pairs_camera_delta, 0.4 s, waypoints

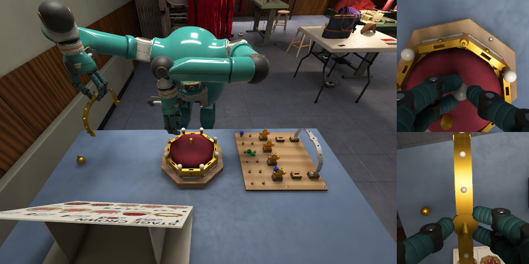R -363 -130 623, 1 72 69, 99 7 -9, 17, tips 0 -17 145, 12 17 146, -12 16 146. L -84 -11 684, 10 77 63, 25 -63 74, 5, tips 0 12 145, 12 -9 146, -12 -12 146. Base. Camera 1421, -2 -72 -70

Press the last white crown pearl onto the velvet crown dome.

R: position x=+0 y=+0 z=-1 grip=-15 thumb thumb_x=+0 thumb_y=+14 thumb_z=-6 index index_x=+0 index_y=-11 index_z=-4 middle middle_x=+0 middle_y=-10 middle_z=-4 | L: position x=-36 y=+13 z=+19 rotation rx=+0.0 ry=+0.7 rz=+1.3 grip=-5 thumb thumb_x=+0 thumb_y=-9 thumb_z=-4 index index_x=+0 index_y=+5 index_z=-2 middle middle_x=+0 middle_y=+9 middle_z=-3 | base forward=+0 left=+0 turn_left=+0.0
